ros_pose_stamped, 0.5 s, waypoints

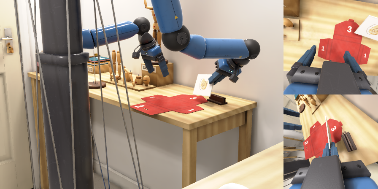R 458 -278 107, 16 74 -66, 75 -52 -40, 6. L 424 -28 128, 37 -13 -92, -33 -94 0, 94. Base. Camera -1030 -946 470, 80 55 -25, 57 -82 -2
right_pose: {position: {x: 0.4578, y: -0.2776, z: 0.1072}, orientation: {x: -0.839, y: -0.354, z: -0.238, w: 0.338}}
right_gripper: {position: 0.0063}
left_pose: {position: {x: 0.4243, y: -0.0282, z: 0.1276}, orientation: {x: 0.966, y: -0.167, z: 0.195, w: 0.032}}
left_gripper: {position: 0.0940}
base: {forward: 0.0000, left: 0.0000, turn_left: 0.000}

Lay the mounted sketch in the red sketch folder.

right_pose: {position: {x: 0.4217, y: -0.2106, z: 0.0948}, orientation: {x: -0.877, y: -0.175, z: -0.011, w: 0.447}}
right_gripper: {position: 0.0000}
left_pose: {position: {x: 0.4243, y: -0.0283, z: 0.1278}, orientation: {x: 0.966, y: -0.167, z: 0.195, w: 0.032}}
